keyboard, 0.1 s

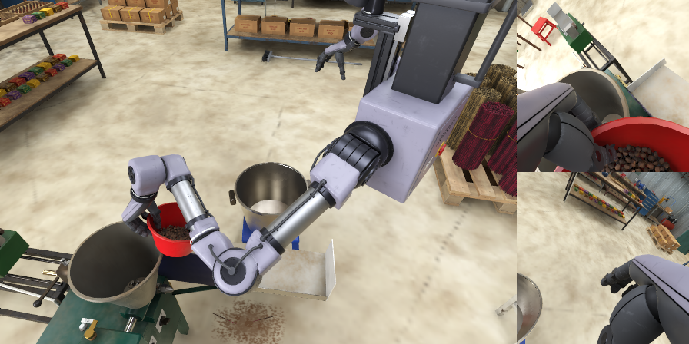R 282 545 1156, 0 100 0, -74 0 67, 96, tips 15 -12 123, 26 105 124, 5 106 125, -16 106 122, -40 102 103. L -309 715 535, 31 94 -14, 93 -33 -17, 0, tips 16 -37 124, 21 -50 125, 5 -51 125, -11 -46 121, -28 -48 109. Base. Camera 1698, -1 69 73, 100 1 0

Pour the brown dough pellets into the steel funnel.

L> a20 r8 s10 k1 j2
